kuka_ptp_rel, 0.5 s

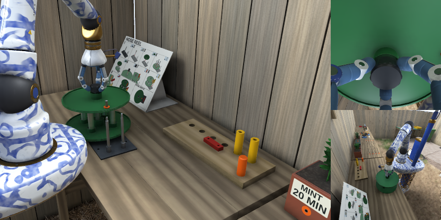R joints -54 19 -15 113 7 49 162, 368 266 192, -1 1 -100, -62 -79 0, 35, tips 0 -25 146, 22 13 146, -24 13 146. Torso joints 582. Base. Camera -22 -800 613, 50 75 -42, 84 -55 2

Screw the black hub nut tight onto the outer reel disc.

PTP_REL {A1 -1.12, A2 0.05, A3 -1.25, A4 -0.14, A5 0.58, A6 0.19, A7 7.05}
GRIP(40.8)
SET_thumb({thumb_x 0.0, thumb_y -15.0, thumb_z 5.7})
SET_index({index_x 19.0, index_y 7.7, index_z 7.0})
SET_middle({middle_x -17.4, middle_y 10.3, middle_z 6.6})
